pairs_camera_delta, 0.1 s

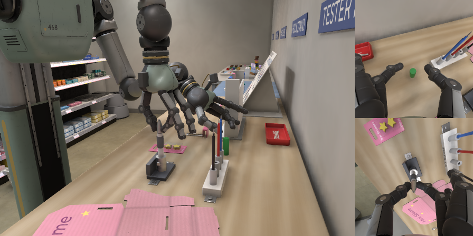R -43 18 623, 3 96 26, 83 12 -54, 8, tips 0 -14 145, 23 78 145, 0 12 146, -23 78 145. L 134 26 738, 59 71 -38, -70 21 -68, 45, tips 0 32 145, 23 -103 129, 0 -31 147, -23 -100 132. Camera 1134, -3 -96 -27

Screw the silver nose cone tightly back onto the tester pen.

R: position x=+0 y=+0 z=+0 rotation rx=+0.1 ry=-0.1 rz=+0.2 grip=-8 thumb thumb_x=+0 thumb_y=+6 thumb_z=-3 index index_x=+0 index_y=+0 index_z=+0 middle middle_x=+0 middle_y=-7 middle_z=-3 ring ring_x=+0 ring_y=+1 ring_z=+0 | L: position x=+0 y=+0 z=+0 grip=+1 thumb thumb_x=+0 thumb_y=-1 thumb_z=+0 index index_x=+0 index_y=+0 index_z=+1 middle middle_x=+0 middle_y=-1 middle_z=+0 ring ring_x=+0 ring_y=-3 ring_z=-3
